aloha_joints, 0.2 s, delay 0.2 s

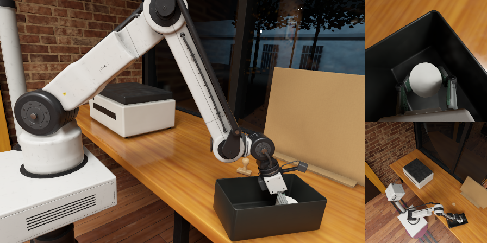R joints 42 51 152 -5 62 -170, 586 -518 26, 31 -37 -88, -77 -63 0, 62. Torso joints 311. Base. Camera -112 -776 519, 63 72 -30, 76 -64 5
[0.725, 0.887, 2.651, -0.086, 1.074, -2.960, 0.49, 0.311, 0.000, 0.000, 0.000]

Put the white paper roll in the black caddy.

[0.725, 0.888, 2.651, -0.086, 1.074, -2.960, 0.65, 0.311, 0.000, 0.000, 0.000]
